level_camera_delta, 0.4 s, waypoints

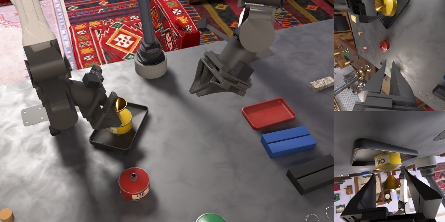R -139 663 630, 74 56 37, -45 0 89, 75. L 65 521 567, -51 80 -30, 80 58 19, 16. Camera 1519, 0 72 70, 100 0 0

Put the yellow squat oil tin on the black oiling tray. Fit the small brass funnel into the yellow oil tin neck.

R479444491491500516500 L500500500
